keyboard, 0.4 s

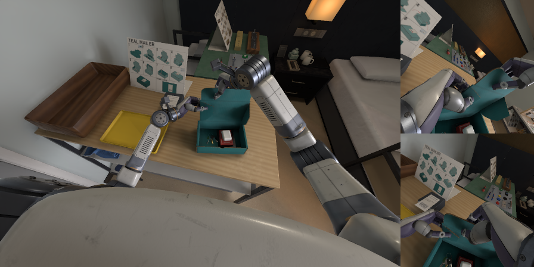R 68 406 457, -34 94 2, 3 -1 100, 0, tips 15 38 124, 21 49 125, 2 49 125, -13 49 122, -28 50 109. L 24 472 457, 98 17 -4, -4 0 -100, 2, tips 15 -36 123, 21 -52 124, 4 -54 124, -12 -54 122, -28 -54 110. Base. Head 11 57. Camera 1542, 0 84 54, 100 0 0

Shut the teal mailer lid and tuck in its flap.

R> r3 thumb -5 -39 21 index 2 22 10 middle -3 12 5 ring -2 11 5 little 0 2 0 L> d1 f8 w3 x2 thumb 1 -6 -3 index -1 4 -2 middle 0 3 -2 ring 0 2 -1
